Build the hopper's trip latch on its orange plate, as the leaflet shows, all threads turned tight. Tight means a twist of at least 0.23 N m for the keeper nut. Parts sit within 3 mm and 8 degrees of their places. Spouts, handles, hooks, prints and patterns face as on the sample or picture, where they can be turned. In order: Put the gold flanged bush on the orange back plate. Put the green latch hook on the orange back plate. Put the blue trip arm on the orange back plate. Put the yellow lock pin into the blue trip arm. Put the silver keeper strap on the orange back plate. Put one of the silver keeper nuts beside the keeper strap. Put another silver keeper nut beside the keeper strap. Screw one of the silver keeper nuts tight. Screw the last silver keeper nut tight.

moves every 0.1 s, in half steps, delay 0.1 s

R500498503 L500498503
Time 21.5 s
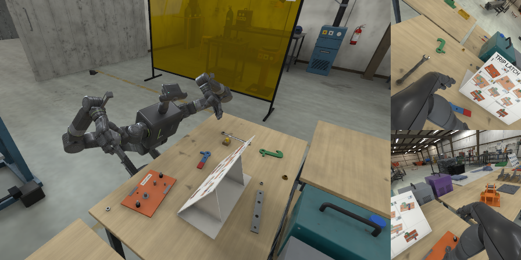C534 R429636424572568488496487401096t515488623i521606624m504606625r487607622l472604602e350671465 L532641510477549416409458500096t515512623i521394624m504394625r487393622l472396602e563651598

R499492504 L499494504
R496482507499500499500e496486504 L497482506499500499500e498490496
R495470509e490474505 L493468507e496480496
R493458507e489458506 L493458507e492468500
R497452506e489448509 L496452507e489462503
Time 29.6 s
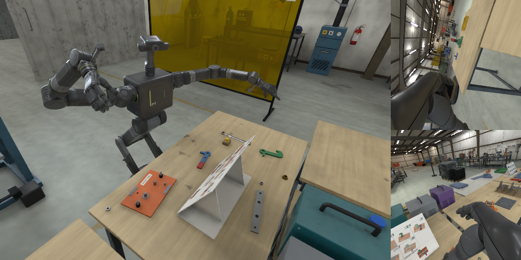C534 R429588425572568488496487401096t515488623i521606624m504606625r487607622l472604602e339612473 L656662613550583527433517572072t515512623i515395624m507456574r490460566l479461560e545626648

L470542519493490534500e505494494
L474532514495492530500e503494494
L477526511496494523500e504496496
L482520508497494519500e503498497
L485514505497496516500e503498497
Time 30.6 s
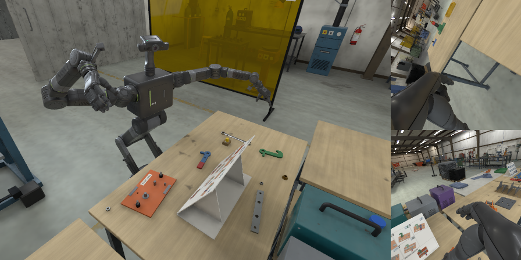C534 R429588425572568488496487401096t515488623i521606624m504606625r487607622l472604602e339612473 L646673617520595524424500565072t515512623i515395624m507456574r490460566l479461560e546624646

hold
hold
L500498497
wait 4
B501501494
B502503483
B503504471
B505506460
B507508451
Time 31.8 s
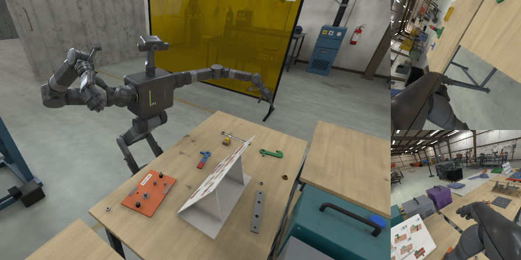C534 R421588426571568483490487401096t515488623i521606624m504606625r487607622l472604602e334612481 L650673604522595522428500570072t515512623i515395624m507456574r490460566l479461560e554624637

B508509442
B508510434
B509511427
B510511424
B510511423
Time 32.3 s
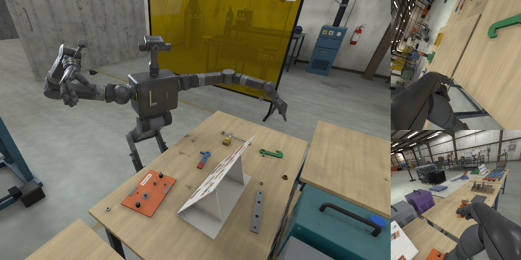C534 R395588434565568467466487407096t515488623i521606624m504606625r487607622l472604602e322612509 L659673552526595516447500585072t515512623i515395624m507456574r490460566l479461560e574624605

B510512422
B510511424
B509511428
B508510433
B508509439
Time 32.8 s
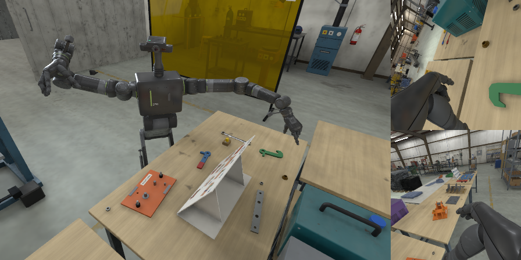C534 R366588450553568450442487420096t515488623i521606624m504606625r487607622l472604602e318612543 L653673489530595509473500596072t515512623i515395624m507456574r490460566l479461560e587624566

B507508448
B505506459
B504505469
B502503480
hold
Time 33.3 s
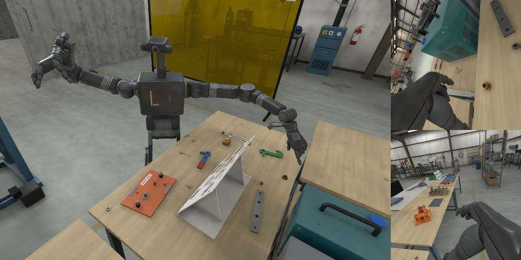C534 R352588463544568442429487431096t515488623i521606624m504606625r487607622l472604602e319612560 L642673455531595504489500599072t515512623i515395624m507456574r490460566l479461560e589624544

hold
hold
hold
hold
hold
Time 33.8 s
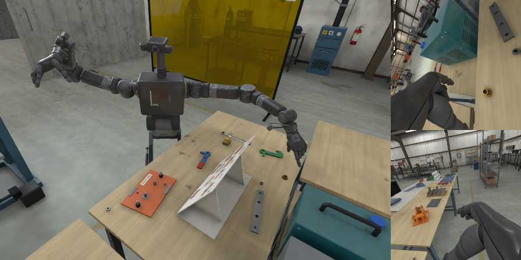C534 R351588464544568441429487431096t515488623i521606624m504606625r487607622l472604602e319612561 L641673454531595503490500599072t515512623i515395624m507456574r490460566l479461560e589624544

hold
hold
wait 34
L499500499t500499500i500505501
L497504497t500494502i500512502
L497510495t500489501i500517497
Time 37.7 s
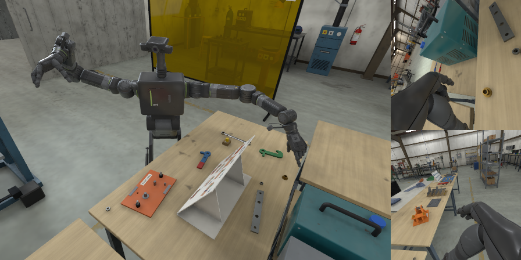C534 R352588464544568441429487431096t515488623i521606624m504606625r487607622l472604602e319612561 L641673454531595503490500599068t515511623i515400625m507456574r490460566l479461560e589624544

L495516493t500486501i500514494
L497520492t500488498i500512487
L497522492t500491493i501511485
L495522493t500490486i501511489
L495522493500502500500t500490484i501509495
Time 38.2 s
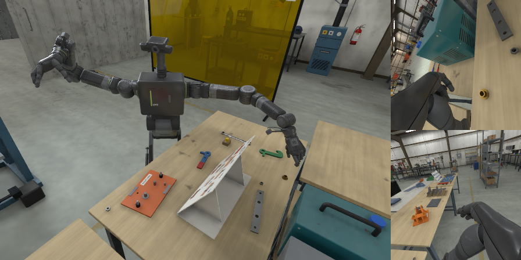C534 R352588464544568441429487431096t515488623i521606624m504606625r487607622l472604602e319612561 L640679452531595503490500599037t516491618i516424608m507456574r490460566l479461560e588626542

L495522490t500489488i500503499
L495520490t500494497i500501500
L494520492t500494499i501507498m500500499r500500498l500500499
L494522492t500499499i500502500m499500500r500499500l501500500
L494522492t501499498
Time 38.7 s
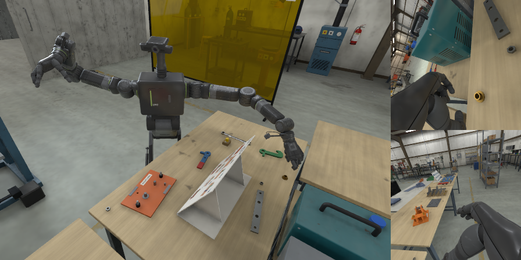C534 R352588464544568441429487431096t515488623i521606624m504606625r487607622l472604602e319612561 L639685450531595503491500600021t516480607i517432607m506456574r490460565l479461559e588628540

L497522492t501497499m500500501r500500501
L497522492t501493498i501506498m500500499r500500499l500500499
L495520490500502500500t500499500i500499500m501500500r500501500l499500500
L494520492t501500500
L495518493t500501501i499496501m500500501
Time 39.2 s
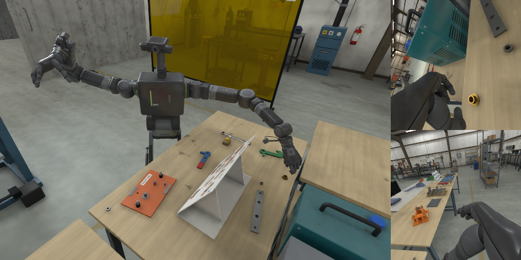C534 R352588464544568441429487431096t515488623i521606624m504606625r487607622l472604602e319612561 L638691447531595503492500600019t517477606i517430607m507456574r490460566l478461559e587630537

L498512496l501500500
L498506496r500499500
L499502499
hold
hold
hold
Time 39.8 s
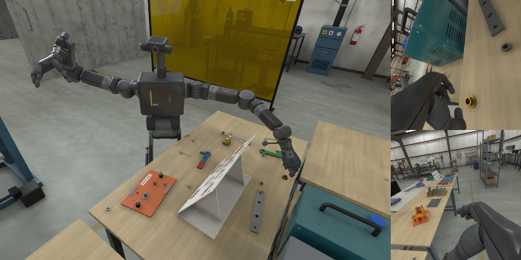C534 R352588464544568441429487431096t515488623i521606624m504606625r487607622l472604602e319612561 L637693447531595503492500600019t517477607i517429608m506456574r490460566l479461559e586631536

L499502499
L499508499
L499520499
L500532500
L500538500
L500536500499500501500t500497500i500503500
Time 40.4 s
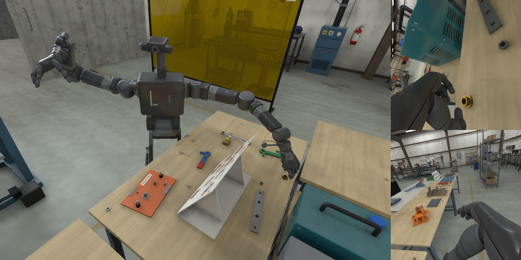C534 R352588464544568441429487431096t515488623i521606624m504606625r487607622l472604602e319612561 L637699447531595503492500600019t517477607i517429608m506456574r490460566l479461559e586634535

L500526500t501495500i501505500
L499514499
Li501505500e497494497
Li500505500
Lt500499500i500505500
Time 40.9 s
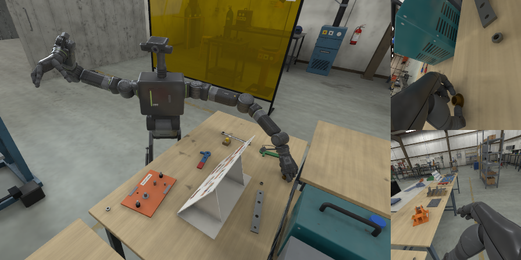C534 R352588464544568442429487431096t515488623i521606624m504606625r487607622l472604602e319612561 L637704447530595502492500600012t518472607i518435608m506456574r490460566l479461559e585635534

Lt500498500i500505500
Lt500497500i501505500
Lt500499500i500501500
Lt500498498i500502498m500500499r500500499
Lt501496497i501504497m500500497r500500497l500500497
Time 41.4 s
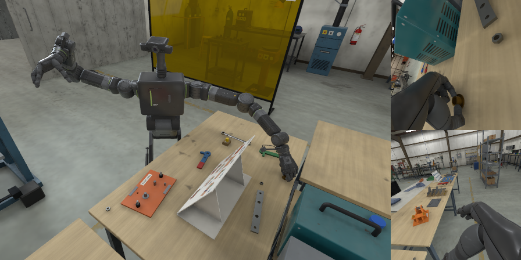C534 R352588464544568441429487431096t515488623i521606624m504606625r487607622l472604602e319612561 L637704447530595502492500600009t517471607i518439608m506456574r490460566l479461559e585635534

Lt500495497
L500494500t500495498i501506498m500500497r500500497
L497486503m500500497r500500497l501499498
L489468512500502500500t500497499i500505498m500500497r500500497l501499498
L480450525500506500500t500499499i500504499m500500497r500500497l500499498
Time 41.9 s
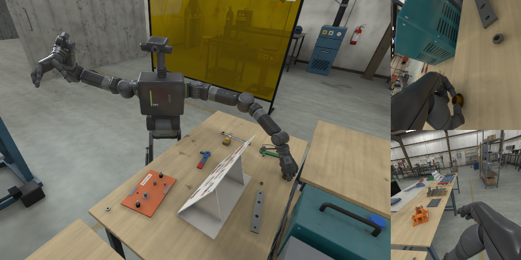C534 R352588464544568442429487431096t515488623i521606624m504606625r487607622l472604602e319612561 L637702447530595502492500600006t518469606i518439608m506456570r490460562l479460556e586633536

L468432541500508500500i500503499m500500497l500500498
L455424553501510501500r499499499l500500499
L448426561500512503500i501504498r499499499
L444428563500512503500t500498499i501505498l500499499
L441436563503512503500t500497499m500499498r500499498
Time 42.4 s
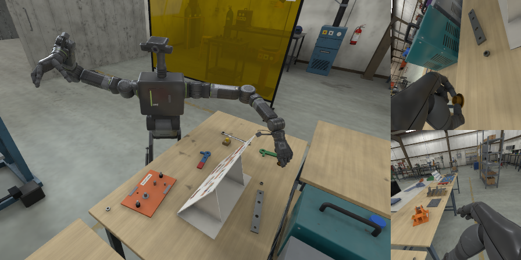C534 R352588464544568441429487431096t515488623i521606624m504606625r487607622l472604602e319612561 L626684460530595499500501600007t518469606i518439608m506456566r490459559l479460554e591629560

L436444563503514503500i501506497l500499498
L430454563502516504500t500496498m500499498r500499498
L427464561502514504500i501506497m500500498r500499498
L421470558503514503500l500500499
L416476551501516501500r500499499e489526549
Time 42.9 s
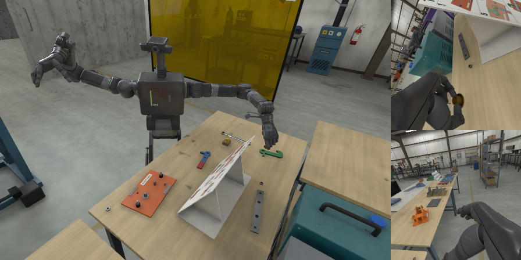C534 R352588464544568441429487431096t515488623i521606624m504606625r487607622l472604602e319612561 L608671477528596496513500599007t518469607i518439608m506455564r490458557l478459552e590635580

L410480540501516501500e491524540
L405484531502514504500e493514526
L405488519502514504500e495510514
L401492508503516503500
L399496496501516501500
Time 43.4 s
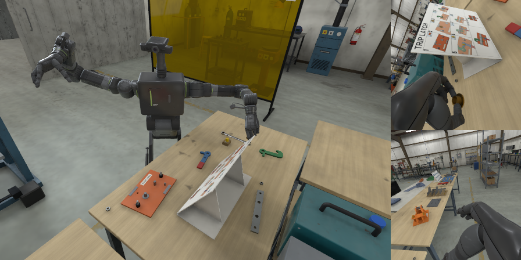C534 R351588464544568441429487431096t515488623i521606624m504606625r487607622l472604602e319612561 L583667486527596492526501596007t518469607i518439608m506455563r490457556l478459551e589639586

L399500484501514501500
L404500476500514503500
L405502468500516503500
L406504464501514501500
L407506460500514500500
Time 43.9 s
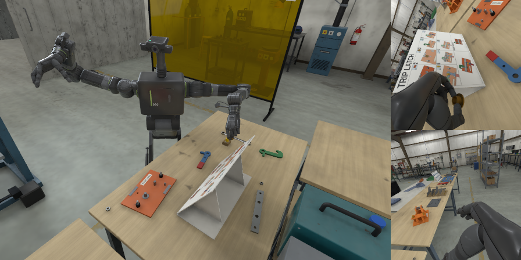C534 R351588464544568441429487431096t515488623i521606624m504606625r487607622l472604602e319612561 L557667481525596489540500592007t518469607i518439608m506455563r490457556l478459551e591632573

L410508457499514501500
L411510455499514501500
L411510453500516500500e486464404
L414512450500516500500e480464402
L415512448499514501500e473468404
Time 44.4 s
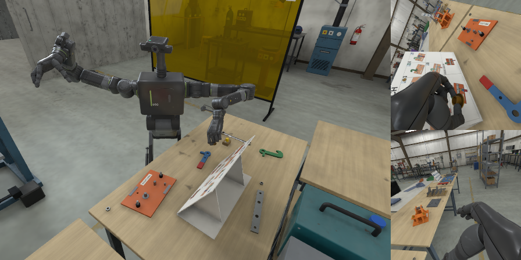C534 R351588464544568441429487431096t515488623i521606624m504606625r487607622l472604602e319612561 L532669469523596486552500586007t518469607i518439608m506455563r490457556l478459551e589622547

L414514450499514501500
L416516449499514499500
L418516448497514500500
L418518448499514501500
L418518448499514501500e444492418
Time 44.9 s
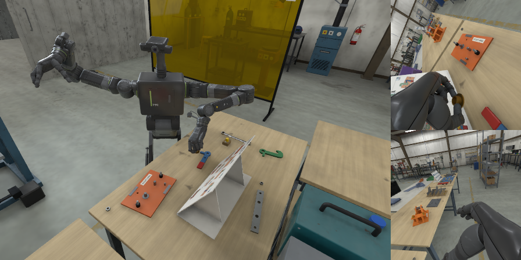C534 R351588464544568441429487431096t515488623i521606624m504606625r487607622l472604602e319612561 L509674454521596483562500578007t518469607i518439608m506455563r490457556l478459551e578619522

L418518448499514499500
L419518449499516499500
L421520448497516500500
L421520448497514500500
L421522448497514500500e424508440
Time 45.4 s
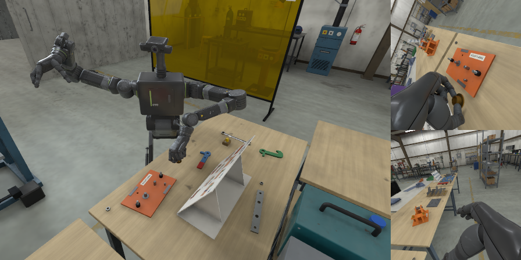C534 R351588464544568442429487431096t515488623i521606624m504606625r487607622l472604602e319612561 L486680440520596479573500569007t518469607i518439608m506455563r490457556l478459551e560620502

L422524446497514500500
L425530449497514500500
L429536453499512499500
L445540462499510499500
L465538474497508500500
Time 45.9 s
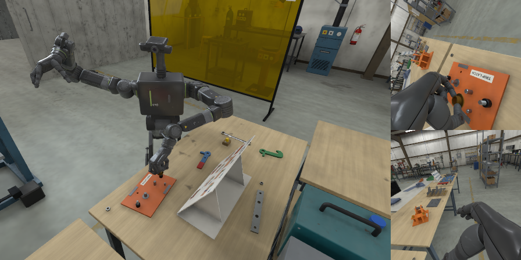C534 R351588464544568442429487431096t515488623i521606624m504606625r487607622l472604602e319612561 L465688426518595476581499559007t518469607i518439608m506455563r490457556l478459551e541625489

L487526488
L500512497
L503502500
hold
hold
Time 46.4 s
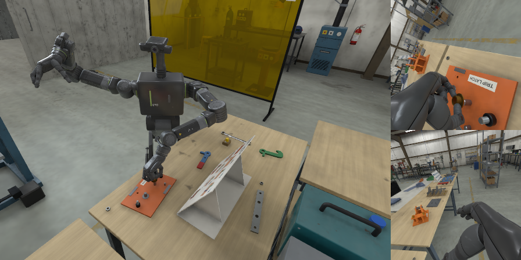C534 R351588464544568442429487431096t515488623i521606624m504606625r487607622l472604602e319612561 L461693423517595475582500557007t518469607i518439608m506455563r490457556l478459551e538628488

hold
hold
L504498504
hold
hold
hold
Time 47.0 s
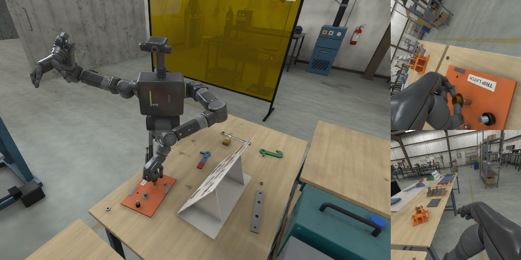C534 R351588464544568442429487431096t515488623i521606624m504606625r487607622l472604602e319612561 L462693423517595475582500557007t518469607i518439608m506455563r490457556l478459551e539628488

L504498501
hold
L504500501
L501504501
L501512501
L501518501e494504497
L501522501
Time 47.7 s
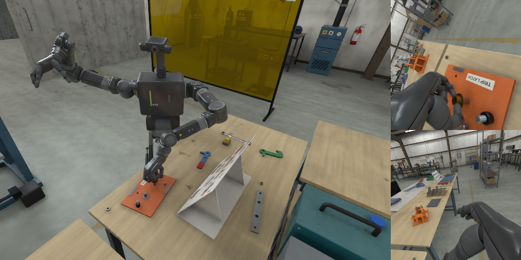C534 R351588464544568442429487431096t515488623i521606624m504606625r487607622l472604602e319612561 L462696424517595475582500557007t518469607i518439608m506455563r490457556l478459551e539629488

L501522501
L503522503
L501518501
L501514501
L501508501
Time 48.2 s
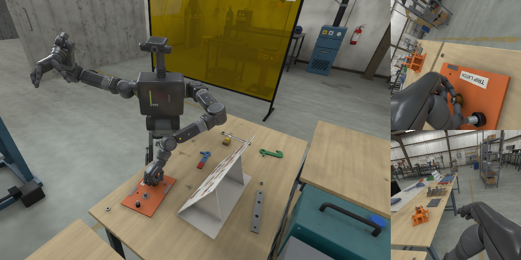C534 R351588464544568442429487431096t515488623i521606624m504606625r487607622l472604602e319612561 L462702424517595475582500557007t518469607i518439608m506455563r490457556l478459551e538632488

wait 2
L501498501t500498499i500503499
L501496501t501500500i500501500
L503492500t500501500i500499500
L504484501t500502500i500499500
L507468504t500503500i500498499
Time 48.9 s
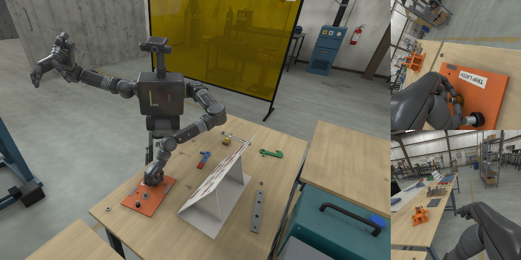C534 R351588464544568442429487431096t515488623i521606624m504606625r487607622l472604602e319612561 L462701424517595475582500557008t518470607i518438608m506455563r490457556l478459551e538632488

L515452511499500501500t500504500i500498499
L534442528497498503500t499506501i499493500m500501504r500501502l500501501
L555440541496494504500t499501499i499497500m500502507r500502506l501502505e568462534
L571450553495494506500t499505500i499493500m500502507r500501505l500501504e582470546
L580462558495494506500t499505500i499494500m500500506r500501503e587480556
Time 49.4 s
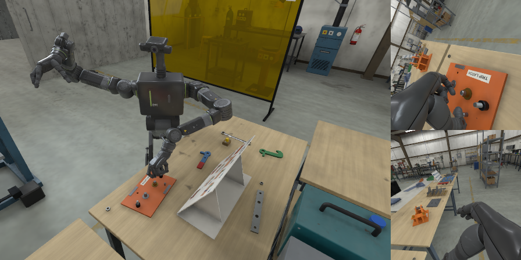C534 R351588464544568442429487431096t515488623i521606624m504606625r487607622l472604602e319612561 L471688430516595472580504559015t517475607i517432608m506457568r490459560l478460554e553624496

L583480561496494507500t499505500m500499505r500500502l500500502
L583490561496492507500r500500502
L584498559496492507500r500500502
L581500556496494504500r500500502l501500502
L583500558500494503500r500500502
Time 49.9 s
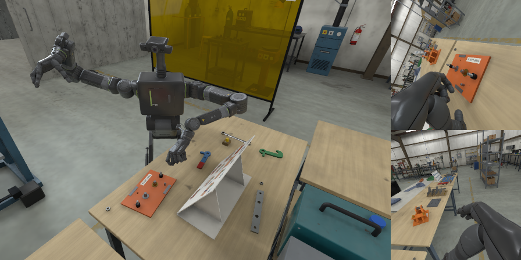C534 R351588464544568442429487431096t515488623i521606624m504606625r487607622l472604602e319612561 L492684446511594468576512564024t516480607i516426608m506456574r490459563l478460557e575626516

L585500558501492501500r500500502e560500592
L585500555501492501500l500500501e552502595
L584500553501492501500r500501501e544506598
L584498551503492500500e537506600
L586500550506492500500l500501501e531512606
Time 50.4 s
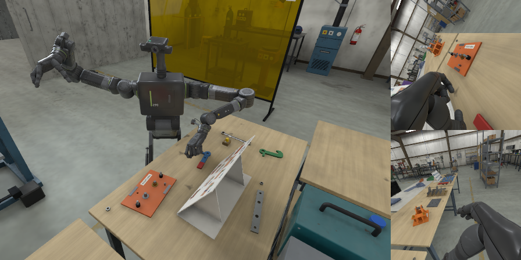C534 R351588464544568441429487431096t515488623i521606624m504606625r487607622l472604602e319612560 L515684462512594469571514569024t516480607i516426608m506456574r490460566l478460559e588628542

L586500550506490500500e523516606
L586500548504490498500e514518607
L586500548504492498500
L588502546506492500500
L587500543503492500500
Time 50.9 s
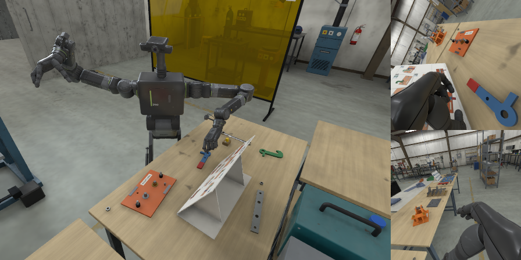C534 R351588464544568441429487431096t515488623i521606624m504606625r487607622l472604602e319612560 L538684476515595474565511575024t516480607i516426608m506456574r490460566l478461560e591632572

L589500542503492500500e482524592
L589500542504492498500e482526580
L591500539504490498500e480522571
L593500537504490498500e479514562
L593500535504492498500e482510551
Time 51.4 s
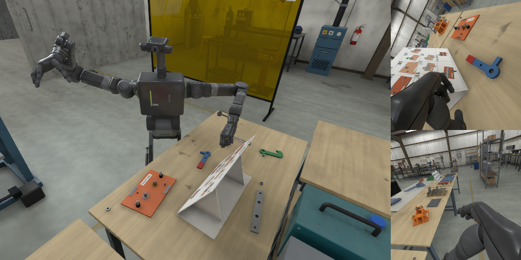C534 R351588464544568441429487431096t515488623i521606624m504606625r487607622l472604602e319612560 L562684488517596478559508581024t516480607i516426608m506456574r490460566l478461560e586638593

L592500532504492498500e482514541
L592500529504492498500
L595498526504492498500
L596500524504492498500
L597500520504490498500e497508503
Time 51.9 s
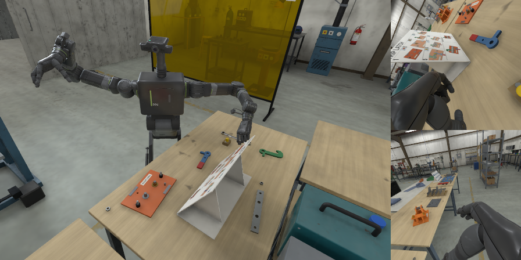C534 R351588464544568441429487431096t515488623i521606624m504606625r487607622l472604602e319612560 L588684497519597482553505585024t516480607i516426608m506456574r490460566l478461560e583640601

L597502514504490498500
L595512507503492497500
L598524502503492497500
L599536495503492497500
L597542488503490497500
